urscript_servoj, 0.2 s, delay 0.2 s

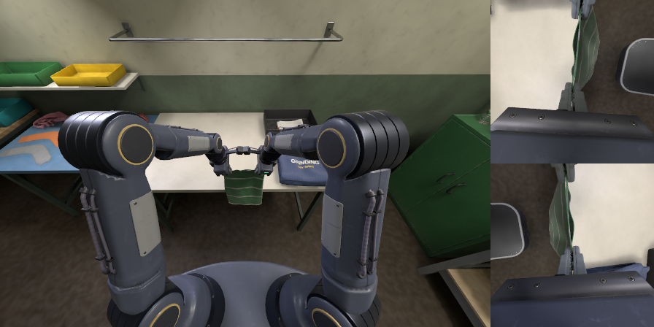R joints -35 41 -27 98 14 33 -90, 526 -55 1014, 24 23 -94, 97 1 25, 3. L joints -28 38 -18 99 2 32 -80, 525 71 1015, 25 -21 -94, -97 -2 -25, 3. Torso joints 594. Base. Head 0 49. Camera 51 0 1605, 66 0 -75, 0 -100 0
servoj([-0.6088, 0.7148, -0.4662, 1.7029, 0.2429, 0.5819, -1.5705]) # right
rq_move(248) # right
servoj([-0.4896, 0.6629, -0.3228, 1.7262, 0.0275, 0.5590, -1.3943]) # left
rq_move(249) # left
set_torso([0.594])
set_base([0.000, 0.000, 0.0000])
set_head([-0.0011, 0.8513])

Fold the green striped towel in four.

servoj([-0.5106, 0.8661, -0.4333, 1.5330, 0.2961, 0.5670, -1.6398]) # right
rq_move(246) # right
servoj([-0.3877, 0.8145, -0.2765, 1.5538, 0.0458, 0.5411, -1.4489]) # left
rq_move(246) # left
set_base([0.000, 0.000, 0.0004])
set_head([0.0012, 0.8507])
